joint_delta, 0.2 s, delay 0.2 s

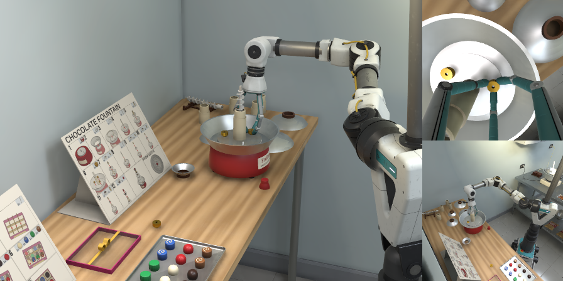R joints 64 120 -65 85 -70 87 -15, 258 -696 124, 6 6 -100, -96 29 -4, 18, tips 0 -15 198, 16 6 199, -12 9 198. Torso joints 271. Base. Camera 830 1404 1078, -18 -89 -42, -98 20 0

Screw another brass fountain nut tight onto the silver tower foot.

R489517497516510474640484t500516495i475494491m517485491 B500500500
